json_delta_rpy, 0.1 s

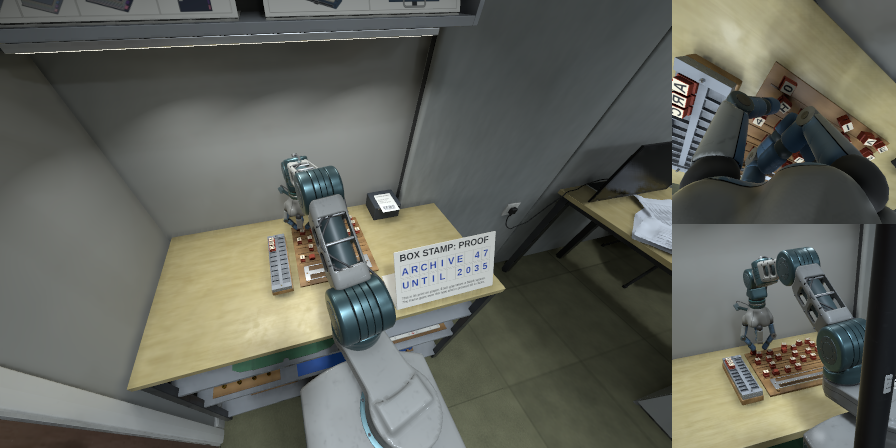R 710 112 56, 0 0 -100, -19 -98 0, 21, tips 0 -20 157, -23 0 97, 0 20 158, 15 0 129. Base. Camera 19 143 752, 68 -17 -71, -24 -97 0

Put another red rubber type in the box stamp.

{"arm": {"position": {"x": 0.0, "y": 0.0, "z": -5.9}}}
